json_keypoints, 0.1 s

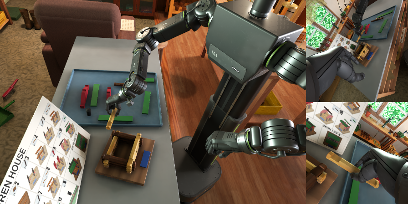R 545 -188 113, 11 13 -98, 74 -67 -1, 8, tips 13 25 104, 13 53 105, 6 38 54, -9 35 48, -18 34 44. L 408 257 326, 4 1 -100, -42 91 -1, 17, tips 12 -18 104, 12 -60 105, 6 -36 62, -8 -34 55, -18 -33 50. Base. Camera 793 385 861, -44 -53 -72, -83 55 11
{"right": {"points": [531.5, -204.2, 231.5, 534.7, -178.7, 113.4, 555.4, -197.5, 113.2], "thumb": [12.5, 24.7, 104.4], "index": [12.8, 52.7, 105.4], "middle": [5.7, 37.8, 54.3], "ring": [-8.8, 35.3, 48.4], "little": [-18.2, 34.3, 44.3]}, "left": {"points": [403.6, 255.4, 445.6, 400.2, 273.6, 325.6, 415.8, 239.8, 325.8], "thumb": [12.4, -18.5, 104.0], "index": [12.3, -60.4, 105.4], "middle": [5.6, -36.3, 62.3], "ring": [-8.5, -34.2, 55.2], "little": [-18.1, -32.9, 50.1]}, "base": [0.0, 0.0, 0.000]}

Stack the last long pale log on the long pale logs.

{"right": {"points": [569.5, -143.1, 239.8, 576.5, -121.6, 121.6, 590.8, -135.6, 121.6], "thumb": [12.8, 33.3, 102.2], "index": [13.8, 44.0, 102.8], "middle": [5.7, 37.8, 54.2], "ring": [-9.0, 35.5, 48.2], "little": [-17.9, 34.3, 44.2]}, "left": {"points": [403.8, 255.4, 445.3, 400.4, 273.4, 325.3, 415.9, 239.7, 325.5], "thumb": [12.2, -18.3, 104.0], "index": [12.1, -60.5, 105.4], "middle": [5.6, -36.4, 61.7], "ring": [-8.5, -34.2, 54.7], "little": [-17.6, -32.9, 50.0]}, "base": [-0.1, 0.2, 0.000]}
